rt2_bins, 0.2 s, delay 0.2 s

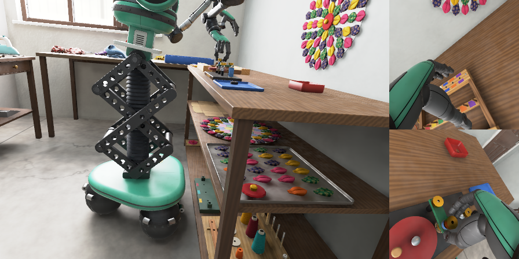R 378 70 899, -1 1 -100, 61 -79 -1, 35, tips 15 22 125, 23 71 126, 6 71 125, -10 40 66, -22 39 59. L 468 392 1051, 0 0 -100, -100 0 0, 96, tips 15 12 123, 21 -106 124, 4 -106 125, -13 -107 122, -28 -104 102. Base. Camera 119 -1169 916, 12 94 -31, 99 -10 9

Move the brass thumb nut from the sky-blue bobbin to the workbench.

0 130 118 128 128 128 128 163 128 128 128 128 128 128 128 128 128 128 128 128 128 128 128 128 128 128 128 128 128 0 128 128 128 128 128 128 128 128 128 128 128 128 128 128 128 128 128 128
